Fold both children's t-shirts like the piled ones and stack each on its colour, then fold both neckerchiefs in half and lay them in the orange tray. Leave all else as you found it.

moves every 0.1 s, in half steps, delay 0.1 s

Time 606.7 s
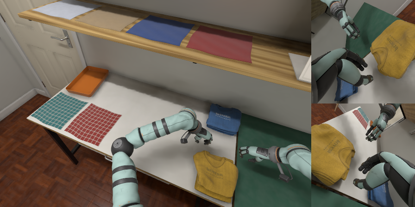C548 R612673325501599513421493561021t513524604i518555605m503558605e665636242 L565673344509599510401507512020t513476604i518444605m504443605e473653323

R492510503497532502500t499494502i500505502m500500501 L504510495497468499500
R492512503497532502500t499490503i500508502 L504510495497468499500m500499500
R489512502498532501500 L506512494496468501500
R491510501498534501500i500501500 L506510494497468502500
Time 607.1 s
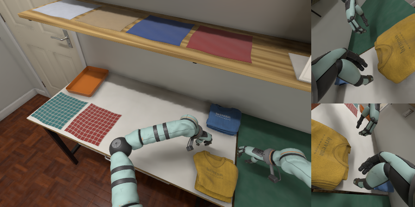C548 R610677326503600509441494581023t512522605i517557606m503557605e664633242 L566677343506600508402507484023t513479605i518443605m504442605e471653323

R491510501498534504500 L506510494497468502500
R491512501498532504500 L506510494497468499500
R492512503497532502500e488486515 L506512494497468499500
R489510502497532502500e486488519 L506512494496468501500
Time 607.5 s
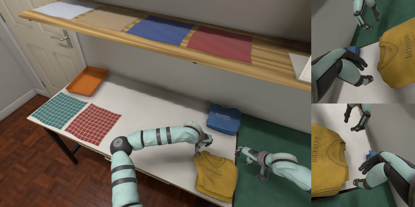C548 R609680326502600507461495592024t512521605i518557606m503557605e663631243 L567680342504600507407506463024t513479605i518443605m504442605e472651323

R489510502497532502500 L506510494496468501500
R492510503497532502500 L506510494496468501500
R491510501498534501500 L506512494496468501500
R491512501498534501500 L504510495498468501500
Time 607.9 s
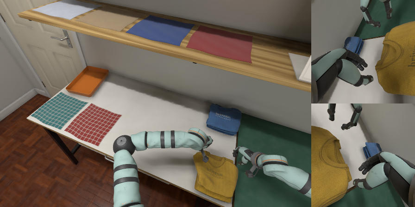C548 R607683327502600504485497599024t512521605i518557606m503557605e660629247 L569683341502600504420504441024t513479605i518443605m504442605e475651324

R491512501498532504500 L504510495498468501500
R492510503498532504500 L506512494496468501500
R492512503497532502500 L506510494496468501500
R491510501497530502500 L506510494498470501500
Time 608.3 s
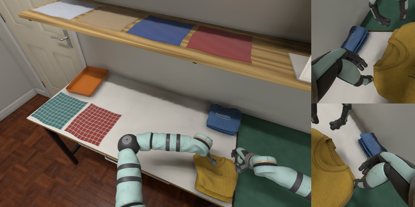C548 R605686328500600501511499599024t512521605i518557606m503557605e656628252 L570686341500600501437501423024t513479605i518443605m504442605e479650325

R494504499498518501500 L502504496498480501500
R497498499500506500500
R499496498
hold
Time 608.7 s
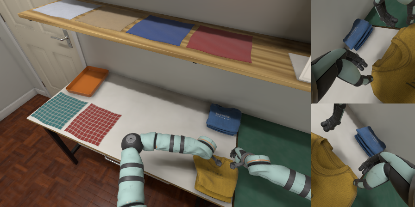C548 R605687329500600500522500598024t512521605i518557606m503557605e653628255 L570687340500600500446500416024t513479605i518443605m504442605e483649325

R499498498 L499500498
R499506498 L496508498
R499514498 L493514497
R499518498 L493516500
R499516498 L493516500
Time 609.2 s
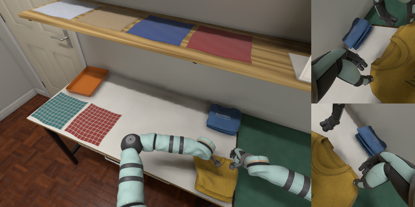C548 R605689329500600500522500598024t512521605i518557606m503557605e653629255 L570690340500600500446500416024t513479605i518443605m504442605e482650325

R501516497 L496516498
R501514497 L499514498
R501512497 L501512497
R499512498 L499510498
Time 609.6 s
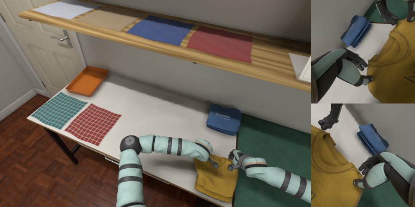C548 R605694329500600500522500598024t512521605i518557606m503557605e653632256 L569694341500600500446500416024t513479605i518443605m504442605e481653325

R499506498 L499506498
hold
hold
hold
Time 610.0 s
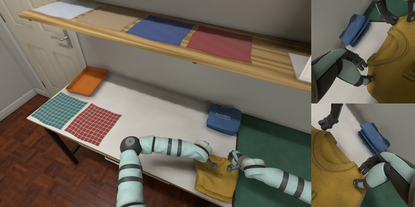C548 R605696329500600500522500598024t512521605i518557606m503557605e653633256 L569696341500600500446500416024t513479605i518443605m504442605e481654325

R499496496t500505500i500496500m500496500 L498496497t500496500i500502500m500503500
Rt500506500i500494500m500494500 L497496495t500495500i500504500m500505500
R498498494t500506500i500494500m500494500 L498496494t500495500m500505500
R498498494t500506500i500494500m500494500 L498496494t500495500i500504500m500505500
R498496494t500506500i500494500m500494500 L497496495t500495500i500504500m500505500
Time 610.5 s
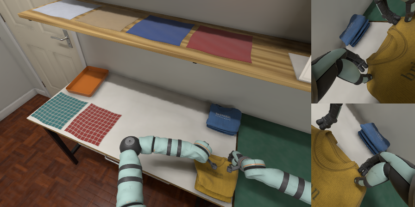C548 R604696328500600500522500598012t512527605i518552606m503551606e654632256 L569696340500600500446500416015t513474605i518446605m504447605e481654325

R498496494t500506500i500493500m500494500 L497498495t500495500i500504500m500505500
R498498494t500506500i500493500m500494500 L497498495t500495500i500504500m500505500
R498498494t500506500i500493499m500494500 L497496495t500495500i500504500m500505500
R498496494t500507500i500493498m500494500 L498496494t500495500i500504500m500505500
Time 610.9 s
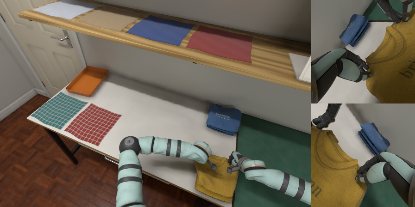C548 R604696327500600500522500598000t512533605i518545606m503544606e654632256 L568696339500600500446500416003t513468605i518451605m504453605e480654325

R498496494t500508499i500496499m500498499 L498496494t500495500i500505500m500505500
Rt502521492i498486494m501493496 Lt500495500i500505500m500505500
Rt505537482i496476487m502486492 Lt500494500i500505500m500505500
Rt507544472i494471482m502483490 Li500506499
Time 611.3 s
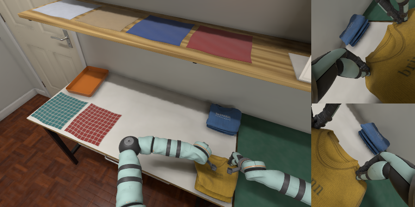C548 R604695327500600500522500598000t512536605i520540605m503542606e654632255 L568696339500600500446500416000t513464605i518455606m503459606e480654325

Rt507539474i494478485m502483490 Lt500495499i500507498
Ri495477484 Lt502480493i498512495m501507496
Lt504465483i497520490m501512493
Rt508530479m502489493 Lt507456472i497527484m501515490
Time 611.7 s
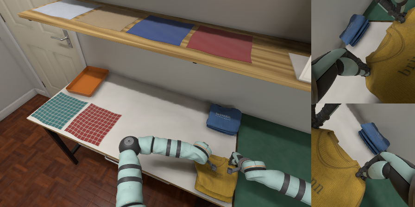C548 R604696327500600500522500598000t510551600i518535603m504533602e654632255 L568696339500600500446500416000t512463605i517457606m504461606e480654325

Rt508526481i496480486 Li497528483
hold
Lt508463474i496526484
Lt508465475i496525484
R499494496 L498494497
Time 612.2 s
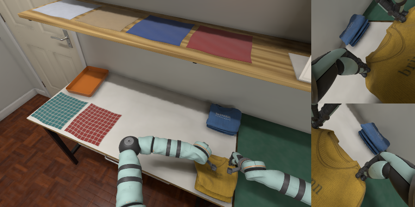C548 R604696327500600500522500598000t510552599i517534602m504532601e654632255 L568696339500600500446500416000t512455603i518459605m504463605e480654325

R499486496 L499486496
R498482497 L499482496
R497480495 L497480495
R498480494 L497480495
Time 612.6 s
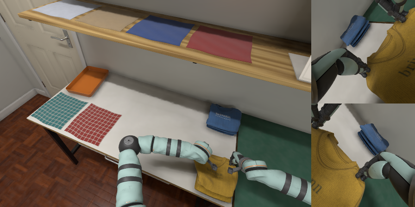C548 R604693326500600500522500598000t510552599i517534602m504532601e654630255 L567693338500600500446500416000t511452602i518460604m504468601e480652325

R499480496 L499480496t508469477i496524485m501506495
R498478494 L498478494t508471479m501506496
R496474491 L495474489t501514505i500496501m499489504
R494470487 L493470486t501516505
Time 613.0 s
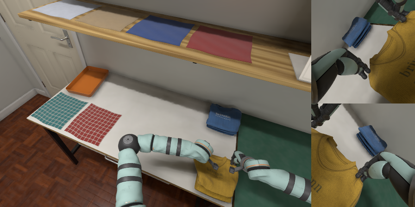C548 R604689325500600500522500598000t510552599i517534602m504532601e654629254 L567689337500600500446500416000t511448599i518462604m504469601e480650325

R493468486e495478496 L495468484t501515505i501497501
R495468484 L495468484t501509503i500502499m499493503
R495468484 L494468487t500510504i501500500m498492503
R497476488 L495476489i501499499
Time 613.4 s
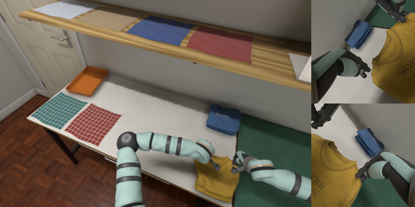C548 R602683322500600500522500598000t510552599i517534602m504532601e654624252 L566683334500600500446500416000t511451600i519460604m504466601e479645325

R498486494
Li501499500
Lt499508503
hold
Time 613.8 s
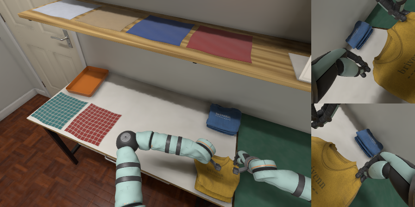C548 R602681321500600500522500598000t510552599i517534602m504532601e654622251 L566681334500600500446500416000t512452601i520460603m503464601e479643325

Lt498508503
hold
R499498498 Li501499501
R500502500 L500498500
R502512506 L503504508t498508502
R504520509 L505510511t497508502
R504524509 L506512513m499495502
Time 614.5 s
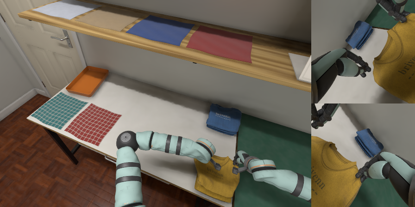C548 R602683322500600500522500598000t510552599i517534602m504532601e654624252 L566682335500600500446500416000t512453601i520460604m503463601e479645325

R504522509 L506512513
R505522508 L506512513
R505522508 L505510511i501499501
R503518505 L504506507
